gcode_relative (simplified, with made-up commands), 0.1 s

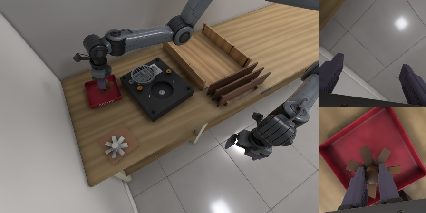R 463 -637 71, 9 -18 -98, -89 -45 0, 23. L 484 35 26, 0 0 -100, 0 100 0, 94. Base. Camera 764 -181 628, -46 -23 -85, -43 90 -1

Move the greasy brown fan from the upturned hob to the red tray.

T1 G91 G1 X-1.4 Y-1.7 Z-10.2 A0.0 B0.0 C0.0 S0.0
